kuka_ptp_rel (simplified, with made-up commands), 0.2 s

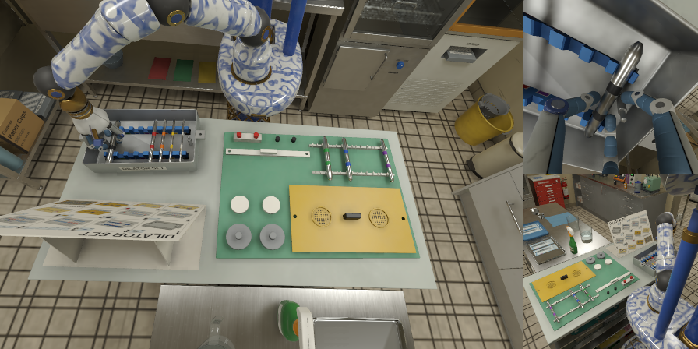R joints 37 52 -27 75 23 59 21, 392 -456 35, -3 -1 -100, 2 -100 1, 36, tips 0 -26 146, 22 13 147, -23 13 147. Torso joints 583. Base. Camera 811 1 732, -42 7 -91, -2 100 8

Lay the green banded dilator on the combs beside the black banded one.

PTP_REL {A1 -0.10, A2 -0.58, A3 -0.19, A4 -0.15, A5 -0.23, A6 0.71, A7 0.13}
GRIP(36.0)
SET_index({index_x 0.9, index_y 0.2, index_z -0.3})
